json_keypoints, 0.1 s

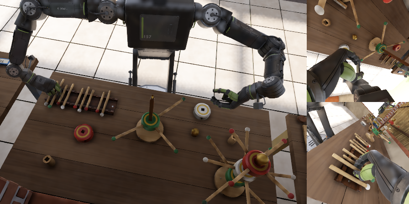R 225 -521 39, 3 17 -98, 16 97 18, 7, tips 15 37 124, 24 59 125, 6 59 125, -10 41 58, -21 40 53. L 360 248 278, -45 -87 -21, -27 -9 96, 30, tips 15 -24 124, 23 -70 126, 7 -69 125, -10 -40 66, -21 -39 60. Base. Camera 893 -44 1073, -52 3 -85, -2 100 5
{"right": {"points": [220.6, -542.0, 157.4, 222.3, -534.3, 36.9, 226.8, -507.9, 41.8], "thumb": [15.3, 36.6, 124.4], "index": [23.8, 58.9, 125.4], "middle": [6.2, 58.8, 125.4], "ring": [-9.6, 40.6, 57.7], "little": [-21.4, 40.4, 52.7]}, "left": {"points": [414.3, 352.4, 303.0, 353.6, 245.9, 301.9, 367.0, 250.6, 253.7], "thumb": [15.1, -24.3, 124.3], "index": [23.4, -69.6, 125.9], "middle": [6.5, -69.5, 125.5], "ring": [-9.9, -40.4, 66.2], "little": [-21.3, -39.3, 59.6]}, "base": [0.0, 0.0, 0.000]}

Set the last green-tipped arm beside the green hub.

{"right": {"points": [228.0, -538.2, 183.0, 226.8, -529.4, 62.9, 230.8, -510.0, 66.0], "thumb": [17.0, 49.7, 120.2], "index": [22.6, 53.2, 123.5], "middle": [5.4, 52.1, 122.5], "ring": [-9.6, 41.1, 57.0], "little": [-21.4, 41.3, 50.8]}, "left": {"points": [414.1, 352.5, 303.1, 353.5, 246.0, 301.8, 366.9, 250.6, 253.9], "thumb": [15.2, -24.0, 124.8], "middle": [6.5, -69.3, 125.7], "ring": [-10.0, -40.7, 66.3], "little": [-21.0, -39.3, 58.9]}}
